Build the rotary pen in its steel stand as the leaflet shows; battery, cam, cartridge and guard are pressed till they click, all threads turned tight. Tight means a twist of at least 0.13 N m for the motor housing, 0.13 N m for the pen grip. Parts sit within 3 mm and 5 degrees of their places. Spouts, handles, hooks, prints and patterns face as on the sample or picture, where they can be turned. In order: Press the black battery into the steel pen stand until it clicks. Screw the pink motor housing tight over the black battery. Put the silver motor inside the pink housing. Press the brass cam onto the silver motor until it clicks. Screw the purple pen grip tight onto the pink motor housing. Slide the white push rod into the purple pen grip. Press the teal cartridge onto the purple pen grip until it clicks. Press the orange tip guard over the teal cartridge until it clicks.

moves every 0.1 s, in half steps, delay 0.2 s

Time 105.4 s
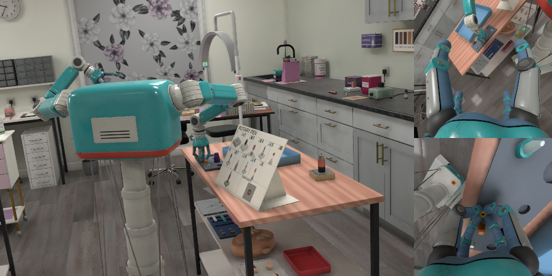C513 R484663821500600500598500480008t500490621i511500621m500511621r489500621e531575777 L378561830576565492501486401126t500573623i573500623m500427623r427500623e295576806

hold
hold
R501480498
R506462497
R523438488
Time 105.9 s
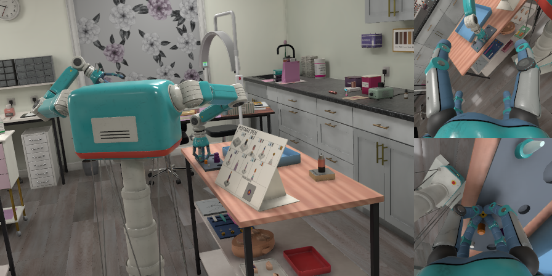C513 R484662821500600500598500480008t500490621i511500621m500511621r489500621e531575776 L378561830576565492501486401126t500573623i573500623m500427623r427500623e295576806

R545428477500502500500
R570438466500504500500
R589462457498506499500
R600480454498506499500e557468429
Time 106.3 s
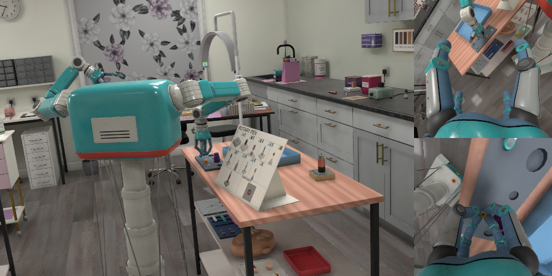C513 R489651819500600500598500479008t500490621i511500621m500511621r489500621e537568773 L378561830576565492501486401126t500573623i573500623m500427623r427500623e295576806

R602486455500506500500e552470426
R600488454500506500500e545476425
R600488454500506500500e537476422
R600488454500506500500
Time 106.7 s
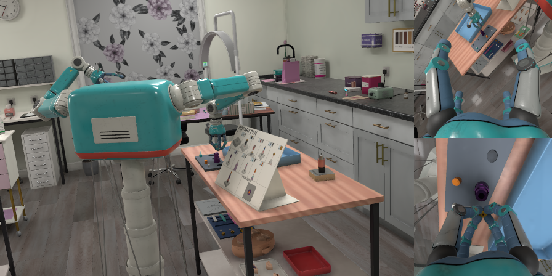C513 R512646809500600500597500474008t500490621i511500621m500511621r489500621e551560753 L378561830576565492501486401126t500573623i573500623m500427623r427500623e294575805

R599488451500506500500
R598484450501506498500
R598488445500506500500
R594488443498506499500
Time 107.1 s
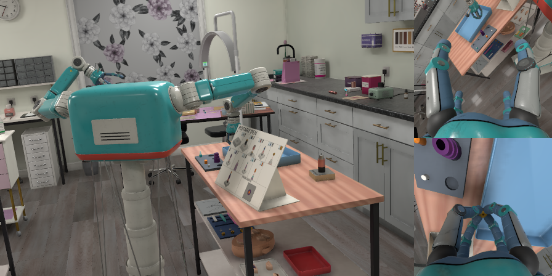C513 R534643798500600500595500470008t500490621i511500621m500511621r489500621e557555736 L378561830576565492501486401126t500573623i573500623m500427623r427500623e295576806

R594486441498506499500
R592486440501506498500e503472437
R590488436501508498500
R589488433500508500500
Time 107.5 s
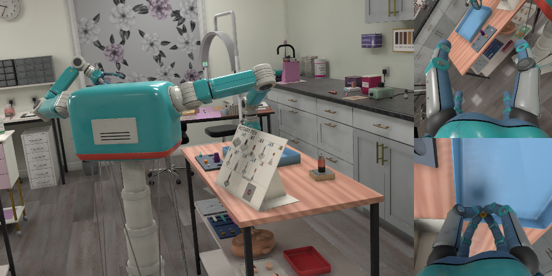C513 R551641788500600499594500466008t500490621i511500621m500511621r489500621e559552725 L378561830576565492501486401126t500573623i573500623m500427623r427500623e295576806

R586490430500506500500
R585486429500506500500
R582486425500506500500t500526479i463500464m500463464
R581488422500506500500
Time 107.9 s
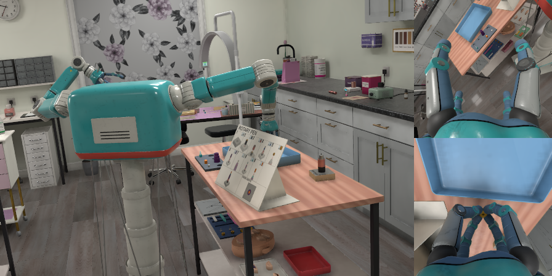C513 R573639772500600500592500461008t500490621i511500621m500511621r489500621e558546711 L378561830576565492501486401126t500573623i573500623m500427623r427500623e295576806

R580488421498506499500
R578488420499506497500
R577488422501506498500
R578488420500506500500
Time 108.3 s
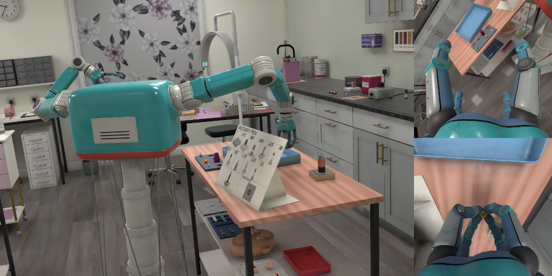C513 R588637757500600499590500457008t500490621i510500621m500511621r489500621e557544705 L378561830576565492501486401126t500573623i573500623m500427623r427500623e295576806

R576488419500506500500
R575490421500506500500
R570492425498506499500
R552500445
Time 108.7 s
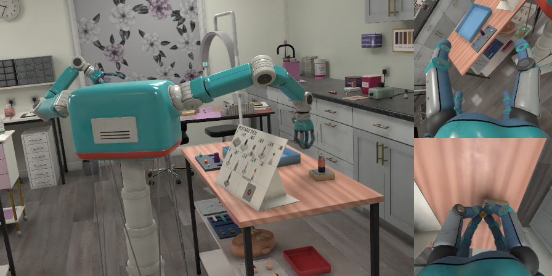C513 R606635738500600500588500453008t500490621i510500621m500511621r489500621e556543702 L378561830576565492501486401126t500573623i573500623m500427623r427500623e295576806

R533506466500502500500
R516504484
hold
hold
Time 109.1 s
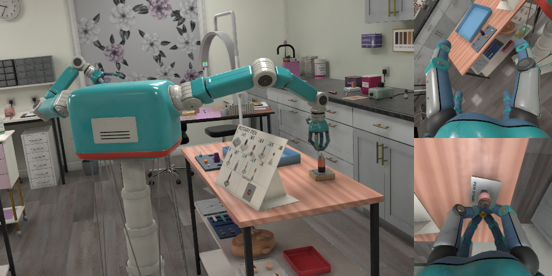C513 R616635728500600500587500450008t500490621i510500621m500511621r489500621e557546704 L378561830576565492501486401126t500573623i573500623m500427623r427500623e295576806

hold
hold
R500500500
R500504500
R501508498
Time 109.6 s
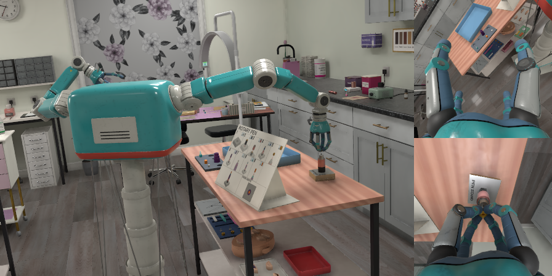C513 R616635728500600500587500450008t500490621i510500621m500511621r489500621e557547704 L378561830576565492501486401126t500573623i573500623m500427623r427500623e295576806

R501508498
R498508499
R498508499
R498508499
